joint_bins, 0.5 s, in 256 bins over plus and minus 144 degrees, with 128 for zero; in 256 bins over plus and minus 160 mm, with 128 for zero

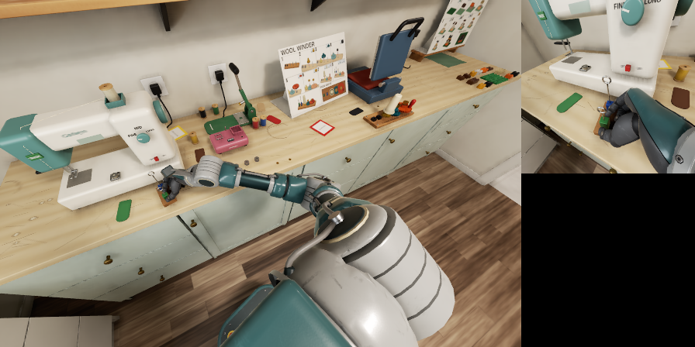R joints 26 36 -40 108 36 -49 67, 558 -25 34, 8 67 -74, 99 -11 1, 12, tips 15 28 124, 15 66 125, 7 43 74, -10 40 66, -21 39 60. Torso joints 681. Base. Camera 109 -53 574, 45 -40 -80, -66 -75 0

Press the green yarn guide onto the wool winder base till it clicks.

128 128 128 128 128 128 128 0 129 133 128 129 123 128 128 128 128 128 128 128 128 128 128 128 128 128 128
